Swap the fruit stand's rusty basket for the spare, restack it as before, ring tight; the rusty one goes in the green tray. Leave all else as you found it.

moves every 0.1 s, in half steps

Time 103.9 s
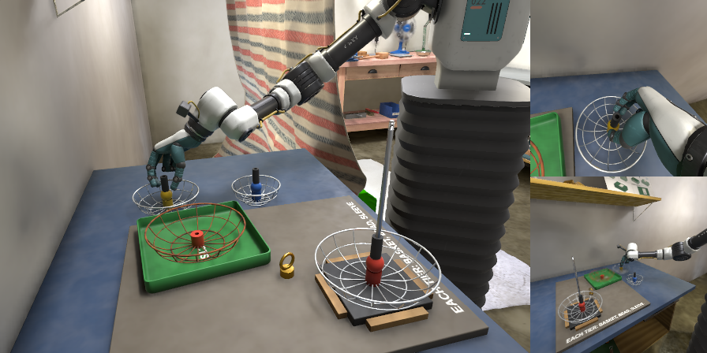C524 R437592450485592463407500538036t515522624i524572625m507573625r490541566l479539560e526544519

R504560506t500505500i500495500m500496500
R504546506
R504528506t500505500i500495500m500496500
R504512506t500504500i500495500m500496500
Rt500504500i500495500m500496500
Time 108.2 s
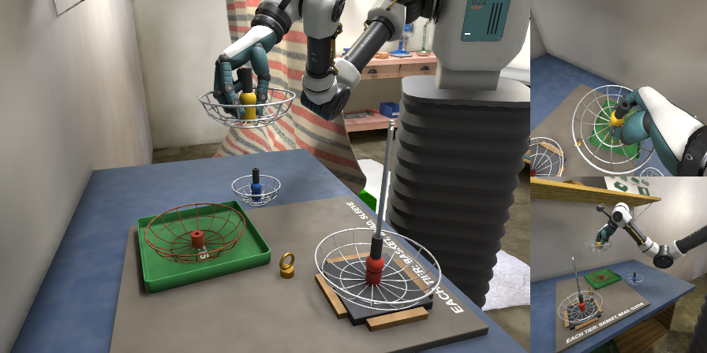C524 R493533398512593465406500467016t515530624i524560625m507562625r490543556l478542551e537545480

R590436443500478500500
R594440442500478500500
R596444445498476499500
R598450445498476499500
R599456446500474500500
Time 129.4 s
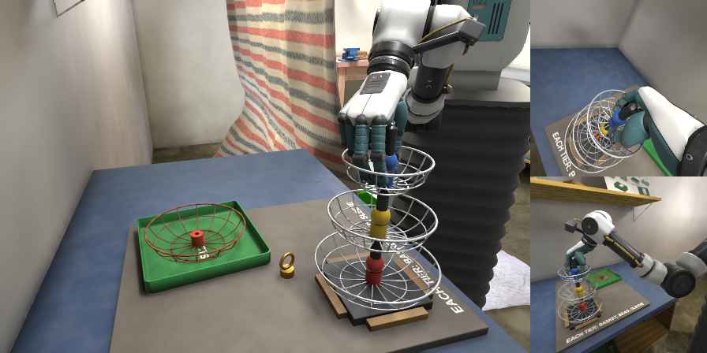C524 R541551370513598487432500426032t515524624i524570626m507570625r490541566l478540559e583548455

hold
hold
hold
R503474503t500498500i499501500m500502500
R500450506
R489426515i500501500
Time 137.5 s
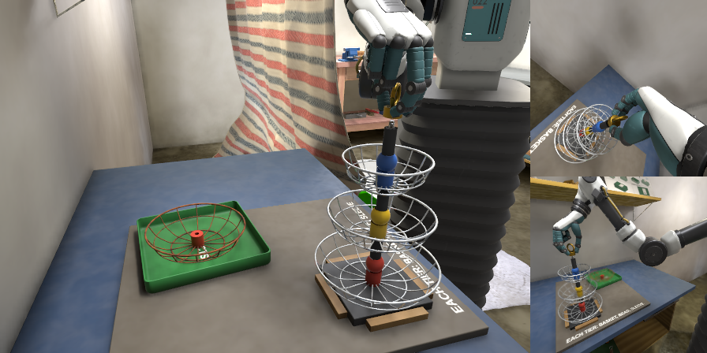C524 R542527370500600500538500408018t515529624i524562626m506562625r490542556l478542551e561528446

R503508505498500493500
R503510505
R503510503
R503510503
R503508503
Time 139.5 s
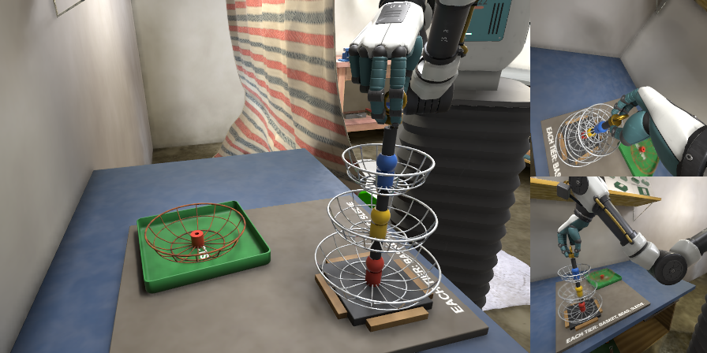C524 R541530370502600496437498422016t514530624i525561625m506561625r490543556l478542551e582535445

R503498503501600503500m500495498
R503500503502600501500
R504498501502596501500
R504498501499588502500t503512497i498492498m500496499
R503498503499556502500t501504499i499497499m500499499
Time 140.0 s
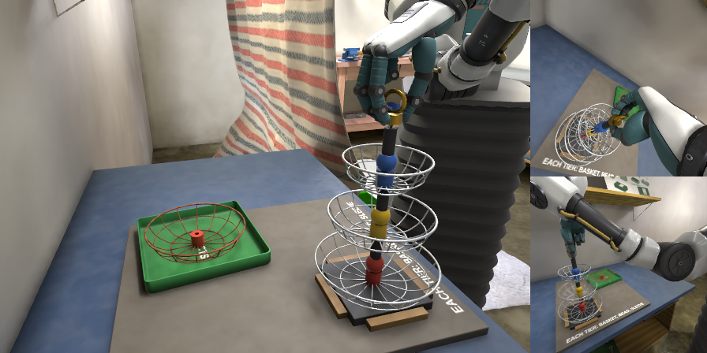C524 R541530370499600496400498490017t514529624i525561626m506561625r490543556l478542551e590527440

R503498503499526502500t500499500i500501500m500501500
Rt500497500i500503500m500503500
Rt500496500i500505500m500505500
R503498503t501492500i500510500m500510500r500498504l501498502
Ri499507500m500508500r500499504l500499503
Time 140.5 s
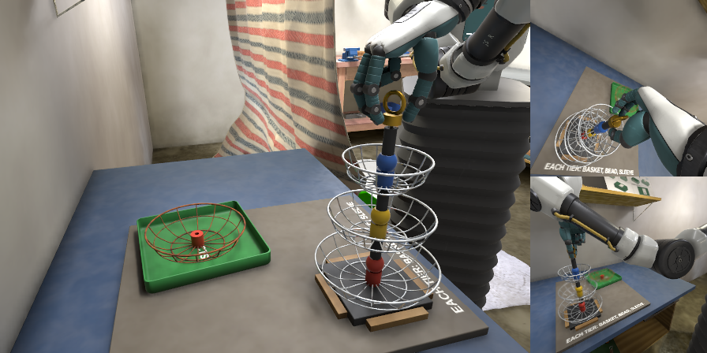C524 R541530370498600496400498496032t514522624i525569626m506569625r490542558l478541552e590525439

Rt501498500r500498507l501498506
R503498503502498501500t501497500i499505500m500505500r500500504l500499503
R501498503505498497500t501486500i500516500m500516500r500500503l501498503
R499496502508500496500t500477500i500524500m500524500r500500502l501499503
R497494503t500481500r500500502
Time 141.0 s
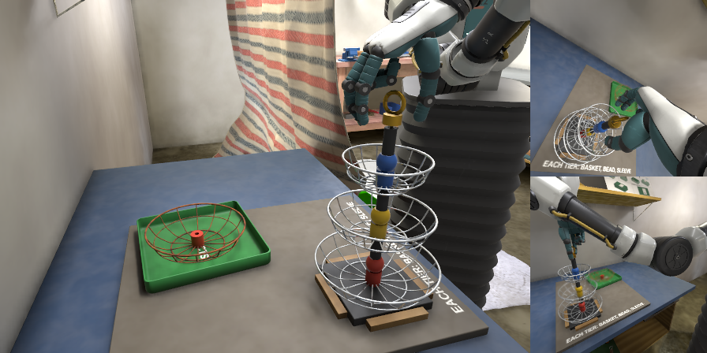C524 R541530370500600500400500496072t515504624i524591626m506590626r490541564l479538558e589524438

R497492503r500500502
R497492503
R497490503r500499501
R494490504
R494490504
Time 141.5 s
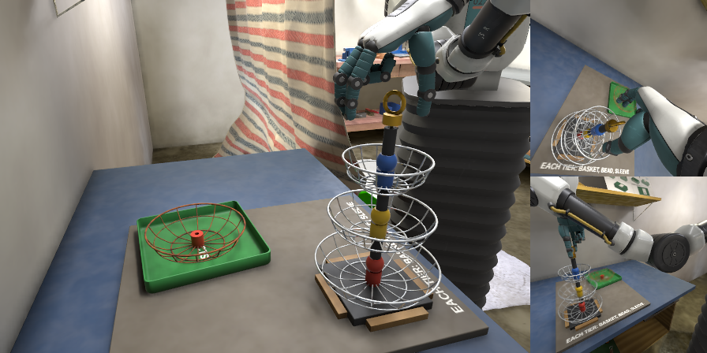C524 R539528370500600500400500496083t515498624i524596626m506596625r490540566l479539559e587522438

R494490504
R495490503
R497490503
R497490503
R497492503
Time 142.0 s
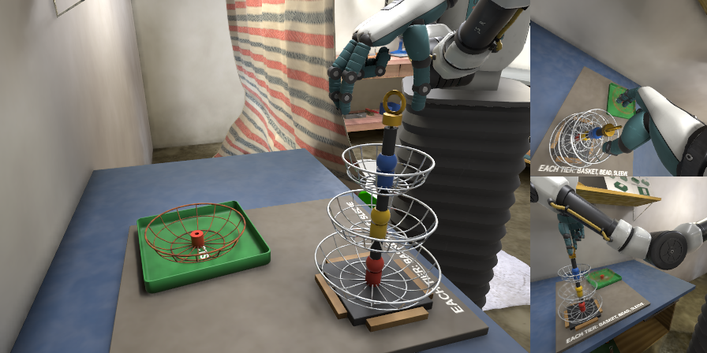C524 R537526370500600500400500496083t515498624i524596626m506596625r490540566l479539559e586521437

R497492503
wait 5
R505498504
hold
hold
hold
R492498504
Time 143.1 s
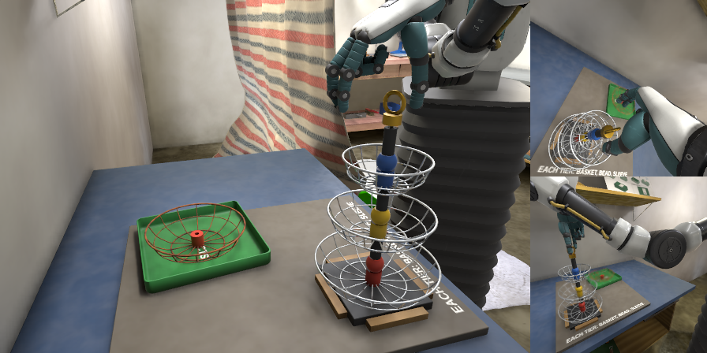C524 R536525370500600500400500496083t515498624i524596626m506596625r490540566l479539559e585520437

R481500500500498500500
R477500486500492500500
R481500473500484500500
R478498472499478502500
R473498481499476502500
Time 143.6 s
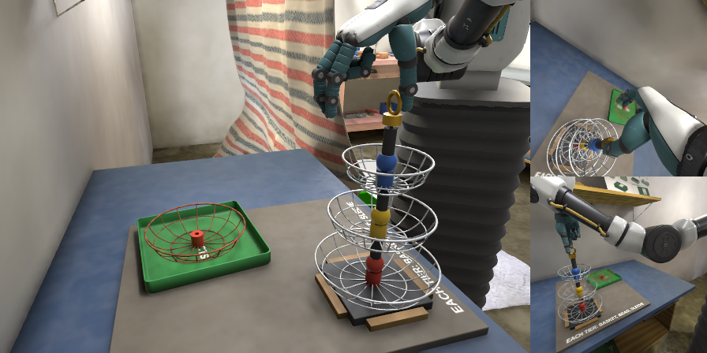C524 R531526365500600501401500486086t513495624i524596626m506596625r490540566l479539559e581517436

R469496498498478499500t502503501
R474498517500478500500t501504501
R488498530500478500500t500505501
R505500535499478502500t498505501
R526500529499478502500t496502500
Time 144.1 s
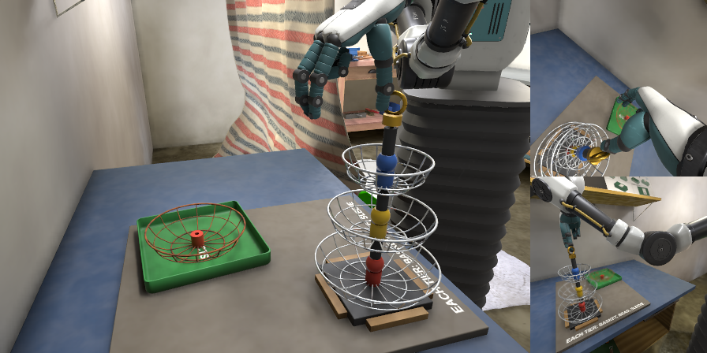C524 R526526368500600500405500468081t518500625i524596626m506596625r490540566l479539559e577522439

R541500515500476500500
R548498494500476500500t497497499
R545498479500478500500t498495499
R533498464500478500500t500494499
R518498457500478500500t502494500
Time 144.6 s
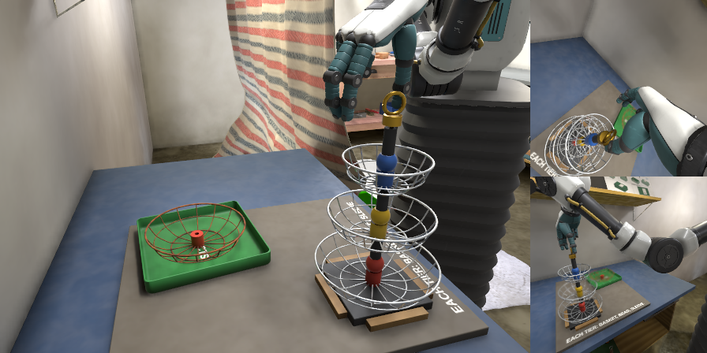C524 R534526365500600500413500450082t511499624i524596626m506596625r490540566l479539559e582524439

R498498460500478500500t504496500
R481500469500478500500t505500501
R469498486499478502500t505503501
R469498505497478501500t503505501
R478498522498478499500t500506501
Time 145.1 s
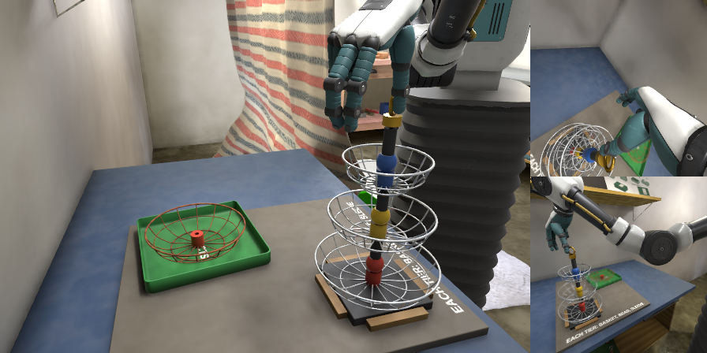C524 R530526358500600500425500434088t519494624i524596626m506596625r490540566l479539559e577521438

R493498534500478500500t497506501
R512498535500478500500t495503500
R530498531499478502500
R545500517500478500500t496498499
R552500500500478500500t497495499
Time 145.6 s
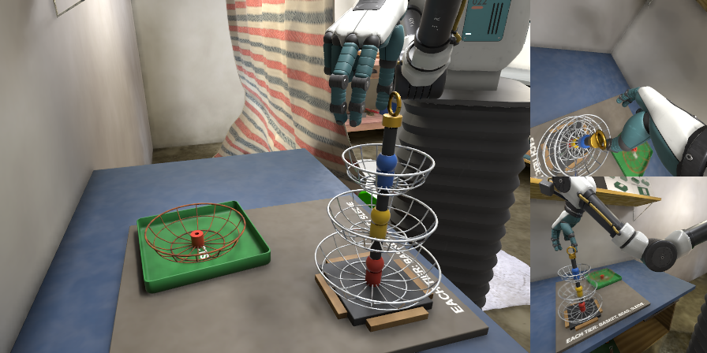C524 R533526364500600500438500422078t513503625i524596626m506596625r490540566l479539559e577527441

R549498480500476500500t500494499
R538498466500476500500t502495499
R517498461500478500500t504497500
R499500464500480500500t505500501
R481498475500480500500t505501501
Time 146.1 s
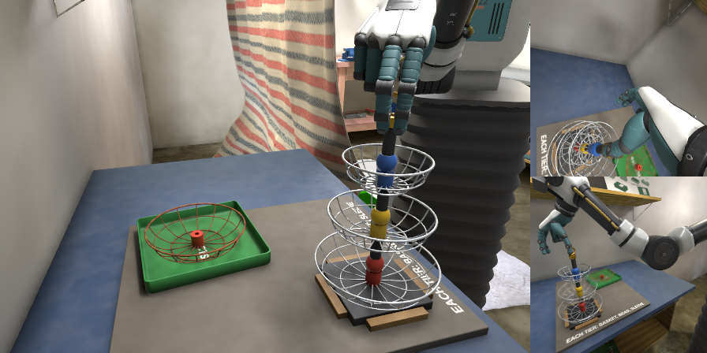C524 R539526357500600500455500411088t514493623i524596626m506596625r490540566l479539559e578523439

R475498488500480500500t503504501
R480498498497486501500t500506501
Rt498506501
R500498506t496504500
hold
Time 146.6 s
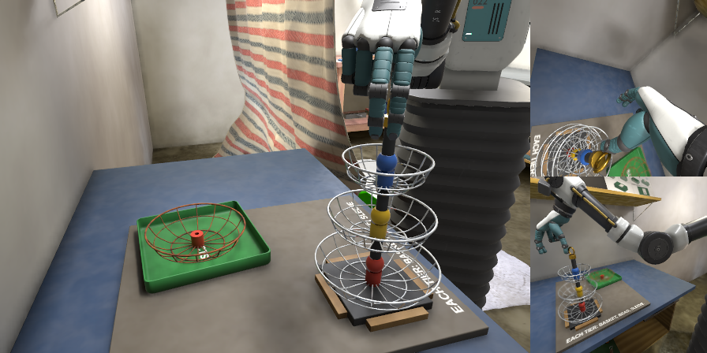C524 R535526354500600500463500407082t519499625i524596626m506596625r490540566l479539559e573521439

Rt495501500
Rt495500500
R499498510500494500500t494499500
R493498521500486500500
R493500534500480500500t494499500
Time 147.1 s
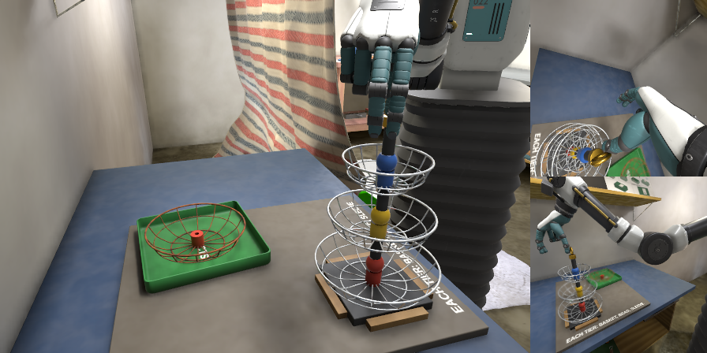C524 R535526355500600500467500406081t515500625i524596626m506596625r490540566l479539559e572522440

R506500540500478500500t496498499
R526498538500476500500t498496499
R544498527502476501500
R554498509502476501500t503496500
R554498490500478500500t503498500
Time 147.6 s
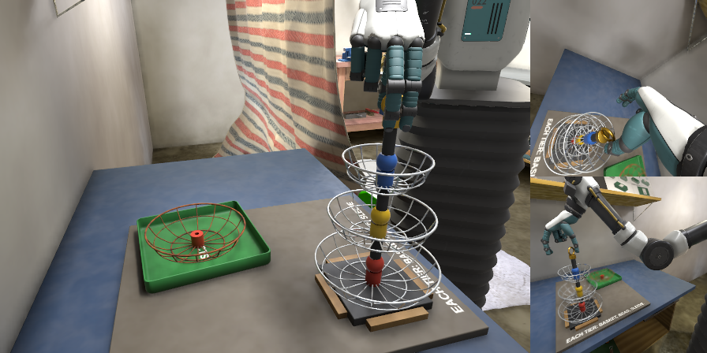C524 R540527362500600500486500401084t512497624i524596626m506596625r490540566l479539559e573527442

R542498476500478500500t503500500
R526500466500478500500t502501500
R506500468500478500500
R489498475500478500500
R478498489498478499500t500504501
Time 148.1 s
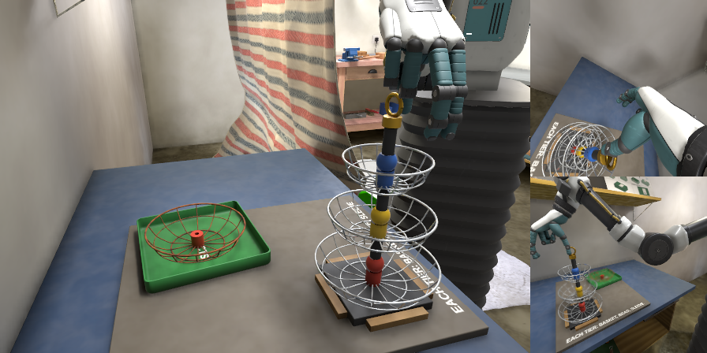C524 R544527355500600501505501400087t517494624i524596626m506596625r490540566l479539559e572521439

R475498505498478499500t498505501
R477498524500478500500
R490498539500478500500t496501500
R507500544500478500500t497498499
R526500544500478500500t497496499
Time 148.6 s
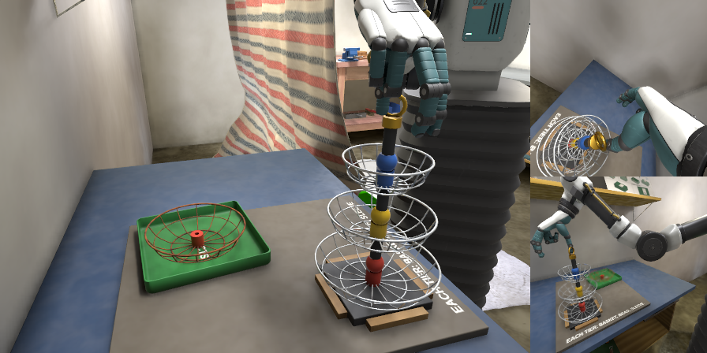C524 R540527359500600500523500403079t514502625i524596626m506596625r490540566l479539559e565522442

R543498531500476500500t500495499
R551498510500476500500t502495500
R544498500500482500500t503496500
Rt504498500
R507498504t505501500
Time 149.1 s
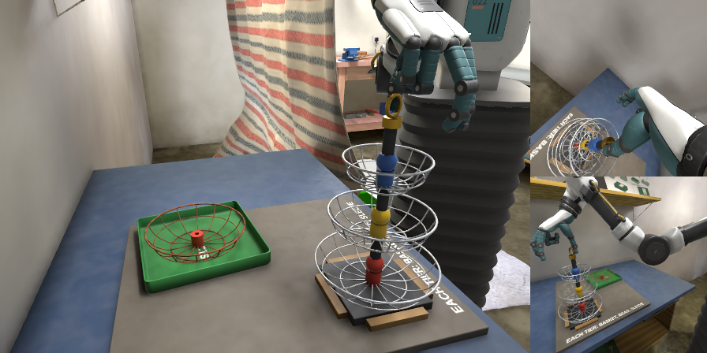C524 R548527362500600500538500408087t512494624i524596626m506596625r490540566l479539559e568524442

Rt504503501
Rt503504501
hold
Rt501504501
R506498502
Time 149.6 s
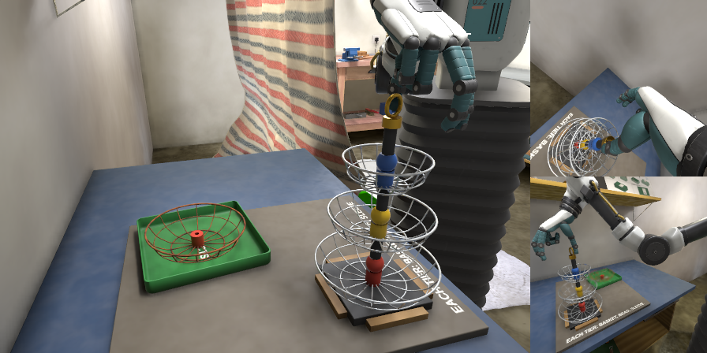C524 R548527362500600500538500408085t516496624i524596626m506596625r490540566l479539559e568524442

R509498499
R512500495t501504500
R513500494
R511500493t500504500
R509498492t500504501
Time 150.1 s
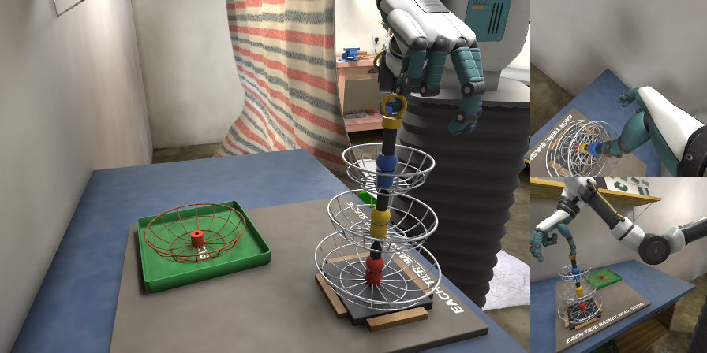C524 R549527360500600500538500408084t516497624i524596626m506596625r490540566l479539559e569523441

R509498492
R507498492t499505501
R505498491
R502498492
R500498494
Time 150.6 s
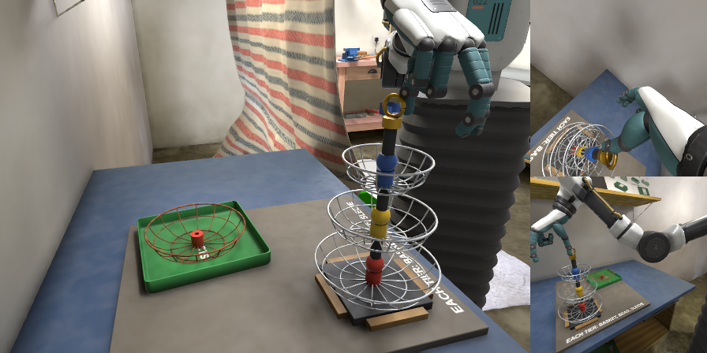C524 R550527357500600500538500408082t517499625i524596626m506596625r490540566l479539559e570521440

R497498495t497502500
R496498494
R495498496
R494498498t496500500
R492500499t496499499
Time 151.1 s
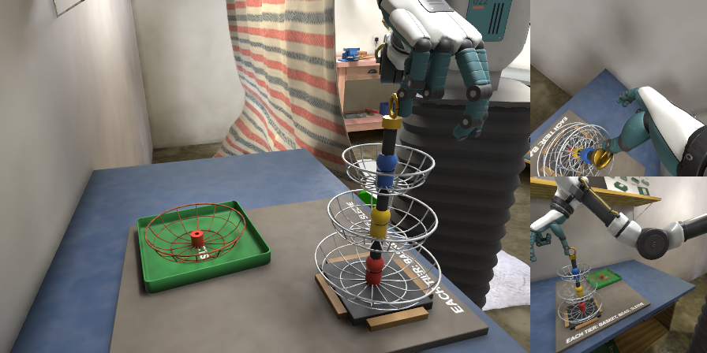C524 R548527355500600500538500407081t516501625i524596626m506596625r490540566l479539559e569519439

R491500501t496498499
R491498503
R492498506t496498500
R492498506
R493498508t497496499
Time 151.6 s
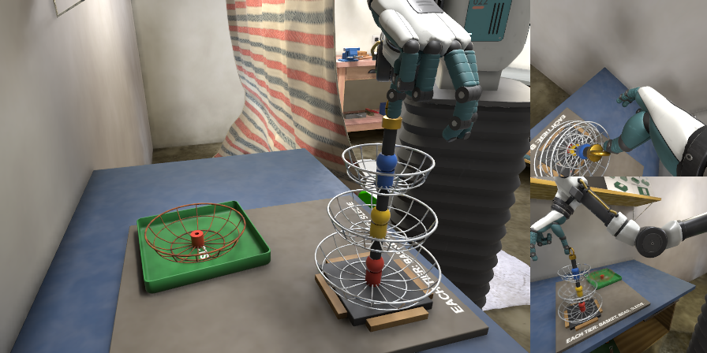C524 R545527355500600500538500408081t514501625i524596626m506596625r490540566l479539559e567518440

R494498511t498496499
R496498513
R496498513t500495499
R498498514
R499500516t501495499
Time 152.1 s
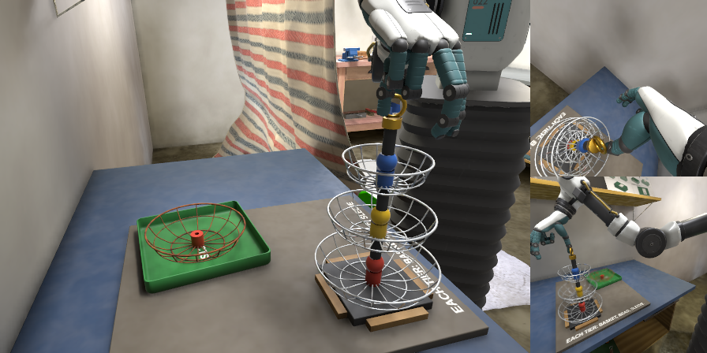C524 R543527357500600500538500408083t512499624i524596626m506596625r490540566l479539559e565518440

R501500517t502495500
R503500516
R505498516t503497500
R508498515
R508498515t504499500
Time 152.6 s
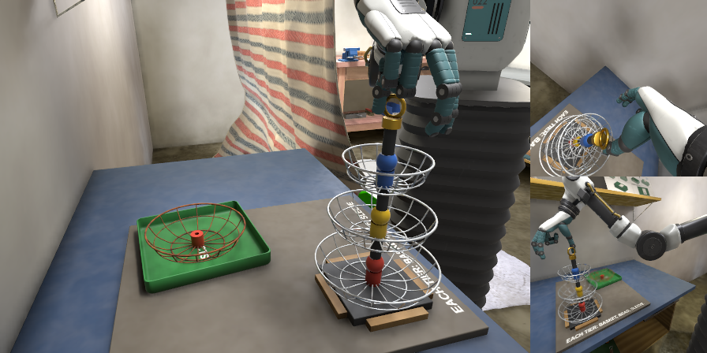C524 R543527360500600500538500408085t513496624i524596626m506596625r490540566l479539559e564521442

R510498514t504499500
R512498514t504500500
R515498511
R516498509
R517498507t504501500
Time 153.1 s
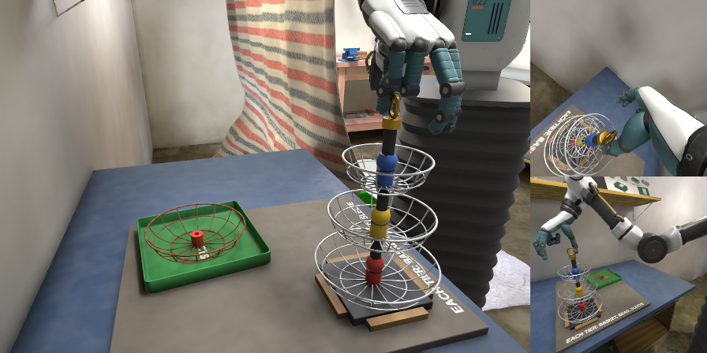C524 R545527362500600500538500408085t514496624i524596626m506596625r490540566l479539559e565523442

R515498507
R511498506
Rt503502501
hold
R505498504t502503501
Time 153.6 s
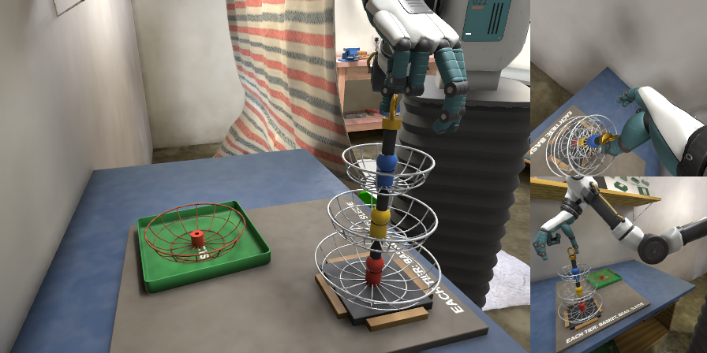C524 R546527362500600500538500408085t516496624i524596626m506596625r490540566l479539559e566524442

R505498504500500500500
hold
Rt502503500
hold
Rt501504500
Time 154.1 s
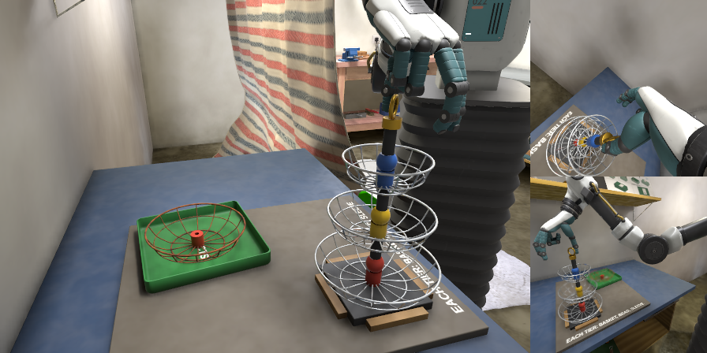C524 R546527362500600500539500408084t516497624i524596626m506596625r490540566l479539559e566524442

R510498503
R516498503
R519498500
R517498499t501503501
R516498497
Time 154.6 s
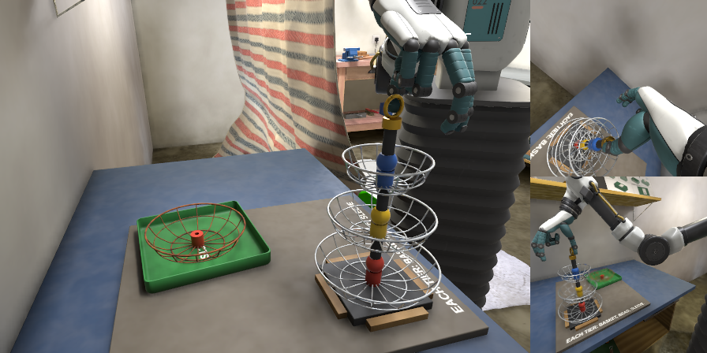C524 R548527362500600500538500408084t515497624i524596626m506596625r490540566l479539559e568524442

R514498496
R513498494
R511498493
R509498492
R506498494
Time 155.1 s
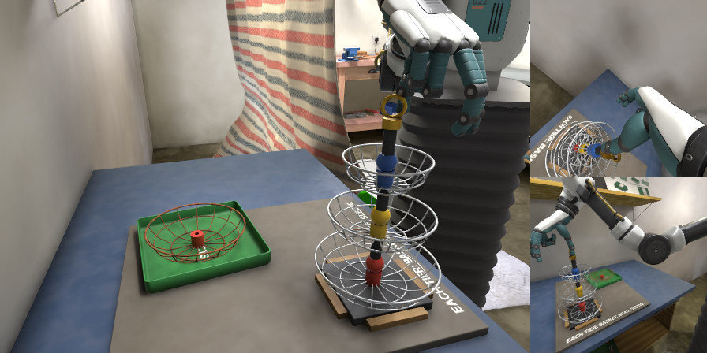C524 R550527359500600500538500408084t517497624i524596626m506596625r490540566l479539559e569523441

R504498493
R502498492t499504501
R502498492t498504501
R501500492t497503500
R498500493
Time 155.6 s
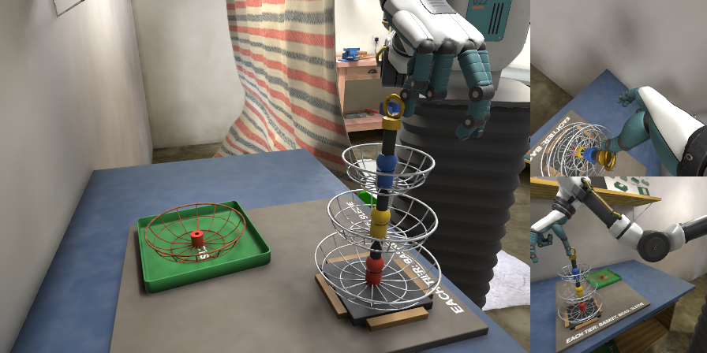C524 R549527357500600500538500408081t517500625i524596626m506596625r490540566l479539559e569521440

R496498494t496501500
R494498498t496500500
R494498500
R491498501t496499499
R491498501t495498499
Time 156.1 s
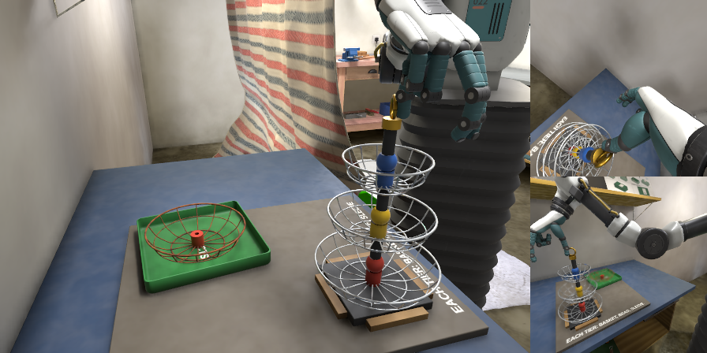C524 R547527355500600500538500408081t517500625i524596626m506596625r490540566l479539559e568519439

R491500503
R490500505t494497499
R505498504
R510498503t494497499
Rt496496499
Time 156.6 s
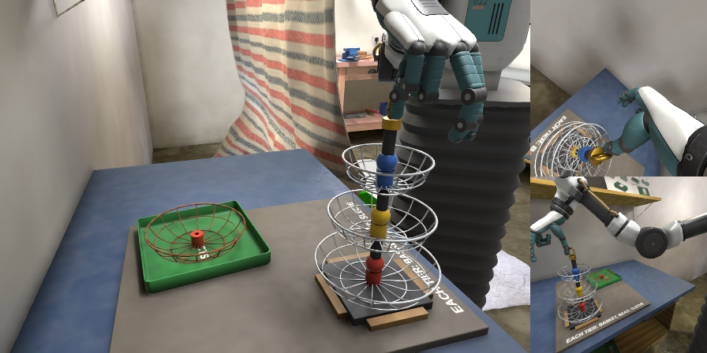C524 R547528355500600500538500408082t512499624i524596626m506596625r490540566l479539559e568518439

Rt500498500
Rt501497500
hold
R509498497t502497500
R517496487t502497500
R533498494t502499500
R551502523t502501500
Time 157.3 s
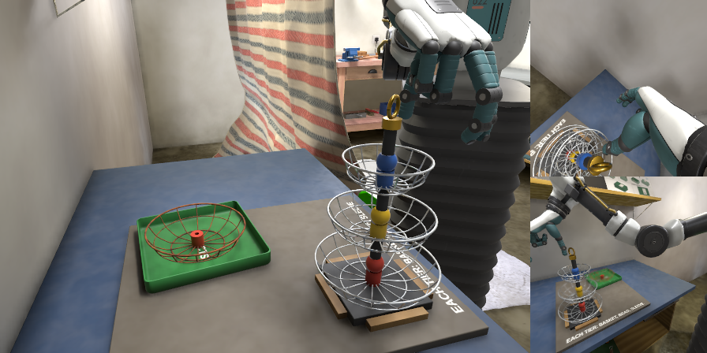C524 R550527353500600500538500408085t514496624i524596626m506596625r490540566l479539559e569517438

R545506555t501512500i500489500m500488500
R511502577
R472504575t500511500i500489500m500488500
R442512557t500511500i500489500m500488500
R438516535t500511500i500489500m500488500
